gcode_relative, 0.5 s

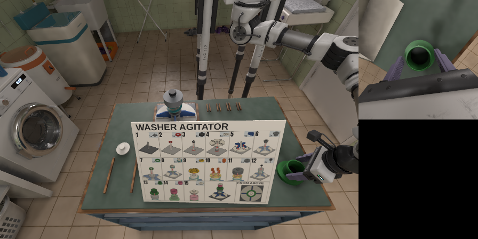R 781 99 62, -24 -24 -94, -71 70 0, 74. Base. Camera 996 -269 627, -62 -5 -78, 0 100 -7

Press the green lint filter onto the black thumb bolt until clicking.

G91 G1 X-0.6 Y-0.3 Z-0.7 A0.0 B0.0 C0.0 S34.2
